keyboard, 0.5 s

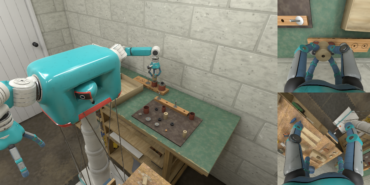R -369 447 303, -5 100 -7, 68 9 73, 126, tips 0 -73 123, 72 0 123, 0 72 123, -72 0 123. L 129 716 1273, 0 100 0, -100 0 -5, 34, tips 0 23 122, 24 0 122, 0 -25 123, -23 0 123. Base. Camera 901, -1 58 82, 100 1 0

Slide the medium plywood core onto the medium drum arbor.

L> a40 f8 w102 x15
